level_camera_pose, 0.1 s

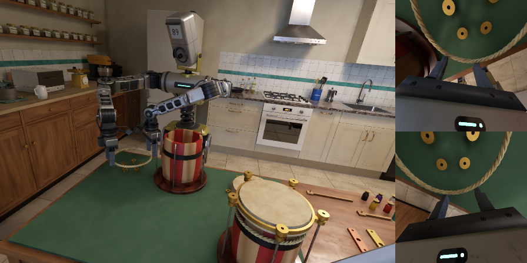R -357 493 836, -1 100 -1, 57 0 -82, 60. L -193 494 949, 1 100 0, -57 0 82, 60. Base. Camera 572, 3 36 93, 100 -8 0
R411623459499600499557500418060 L452624487501600500443500582060 B500500500

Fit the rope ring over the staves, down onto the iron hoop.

R411611461500600500552500414060 L452611485500600500448500585060
